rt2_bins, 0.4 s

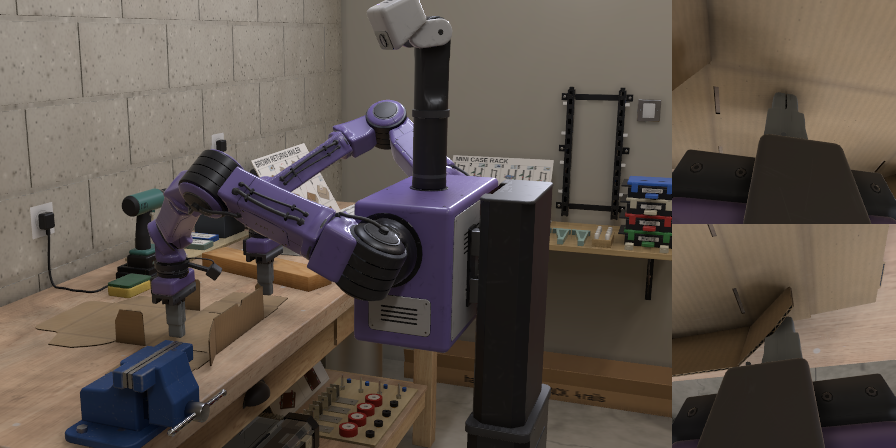R 475 -173 934, -1 0 -100, 8 -100 0, 0. L 567 42 895, 1 -5 -100, 7 -100 5, 0. Base. Camera -398 1443 1487, 39 -90 -22, -92 -40 0

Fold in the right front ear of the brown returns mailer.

0 132 171 128 128 128 128 255 128 128 128 128 128 128 241 128 128 128
